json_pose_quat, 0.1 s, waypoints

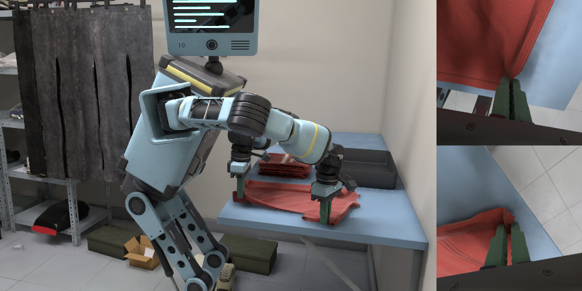R 544 -237 836, 1 -1 -100, -40 -92 1, 8. L 257 -159 858, 0 0 -100, 1 -100 0, 3. Base. Camera 567 -1427 1361, -29 93 -25, 96 29 0
{"right": {"position": [0.544, -0.237, 0.836], "rotation": [0.004, 0.979, -0.204, 0.006], "gripper": 0.008}, "left": {"position": [0.257, -0.159, 0.858], "rotation": [0.002, 1.000, 0.006, -0.001], "gripper": 0.003}, "base": [0.000, 0.000, 0.000]}

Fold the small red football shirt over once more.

{"right": {"position": [0.548, -0.215, 0.866], "rotation": [0.006, 0.979, -0.204, 0.007], "gripper": 0.003}, "left": {"position": [0.257, -0.151, 0.862], "rotation": [0.013, 1.000, 0.006, 0.003], "gripper": 0.004}}
